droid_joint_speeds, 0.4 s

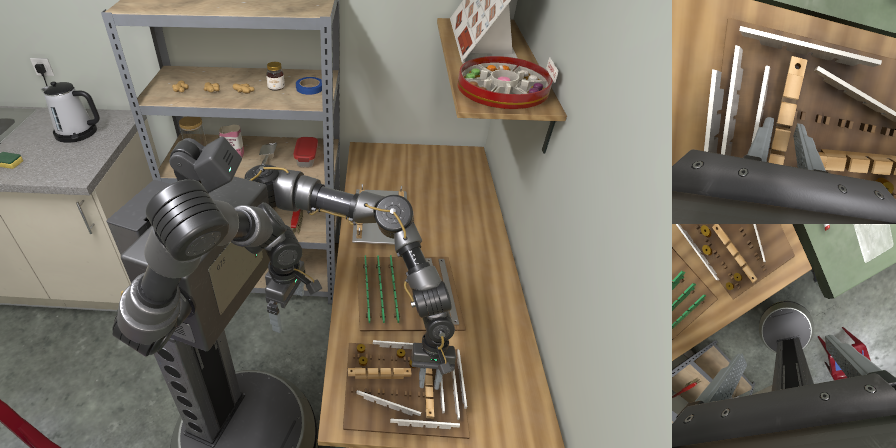R joints 154 2 -115 134 -29 32 -134, 290 -41 332, 0 0 -100, 0 -100 0, 110. L joints 92 6 -125 64 -44 19 -98, 641 76 40, 7 -24 -97, -96 -28 0, 30. Torso joints 742. Base. Camera 692 -696 1268, -29 69 -66, 92 38 -1

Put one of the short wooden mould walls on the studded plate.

[0.00, 0.00, 0.00, 0.00, 0.00, 0.00, 0.00, 0.00, -0.03, -0.01, -0.01, -0.04, 0.02, 0.00, -0.02, 0.73, 0.000, 0.000, 0.000, 0.000]
